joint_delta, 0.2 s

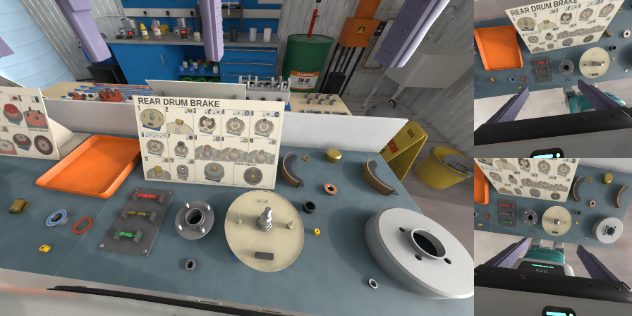R joints 157 11 -106 78 -26 105 -114, 304 -26 505, 0 0 -100, 0 -100 0, 128. L joints -11 143 45 88 144 -108 35, 351 267 487, 0 0 -100, 0 -100 0, 128. Torso joints 366. Base. Head 6 47. Camera 149 9 535, 68 7 -73, 11 -99 0

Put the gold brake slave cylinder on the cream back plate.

R496507497506495498496460 L495483509508487496509460 B500500500
